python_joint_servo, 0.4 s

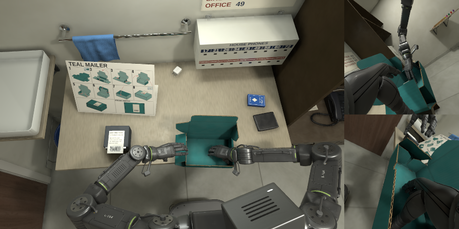R joints 59 41 -108 109 30 -34 37, 377 -62 817, -2 -4 -100, 52 86 -5, 81, tips 13 -11 103, 18 89 104, 3 88 106, -11 90 102, -23 87 86. L joints 29 65 -63 107 136 -38 -91, 378 148 922, 3 -49 -87, -16 86 -49, 81, tips 13 16 100, 18 -92 103, 3 -96 102, -10 -96 99, -24 -94 82. Torso joints 816. Base. Camera 110 182 2052, 39 -2 -92, -7 -100 -1
right.servo_j([1.031, 0.723, -1.891, 1.903, 0.517, -0.590, 0.643])
right.gripper.move(0.081)
right.move_thumb(0.013, -0.011, 0.103)
right.move_index(0.018, 0.089, 0.104)
right.move_middle(0.003, 0.088, 0.106)
right.move_ring(-0.011, 0.090, 0.102)
right.move_little(-0.023, 0.087, 0.086)
left.servo_j([0.506, 1.135, -1.103, 1.861, 2.376, -0.658, -1.585])
left.gripper.move(0.081)
left.move_thumb(0.013, 0.016, 0.100)
left.move_index(0.018, -0.092, 0.103)
left.move_middle(0.003, -0.096, 0.102)
left.move_ring(-0.010, -0.096, 0.099)
left.move_little(-0.024, -0.094, 0.082)
torso.move(0.816)
base.move(0.000, 0.000, 0.000)

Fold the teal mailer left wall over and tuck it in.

right.servo_j([1.044, 0.700, -1.911, 1.875, 0.558, -0.602, 0.630])
right.move_thumb(0.013, -0.010, 0.103)
right.move_index(0.017, 0.089, 0.104)
right.move_middle(0.001, 0.091, 0.107)
right.move_little(-0.024, 0.088, 0.086)
left.servo_j([0.317, 0.796, -0.841, 1.407, 2.575, -1.053, -2.001])
left.move_thumb(0.013, 0.017, 0.100)
left.move_index(0.018, -0.095, 0.101)
left.move_middle(0.003, -0.096, 0.101)
torso.move(0.815)
